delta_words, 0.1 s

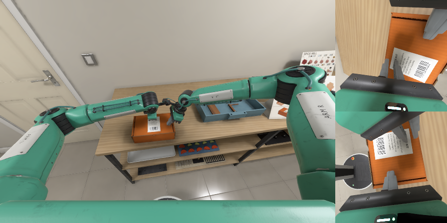R 8 542 426, -42 91 -5, -12 -1 99, 0. L -93 525 476, -6 91 41, 11 42 -90, 14. Base. Head 0 46. Camera 1495, 0 72 70, 100 0 0

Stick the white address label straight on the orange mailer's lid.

R down 11 near 1 tipaway 0 L left 1 down 14 away 5 tipaway 1 B500500500
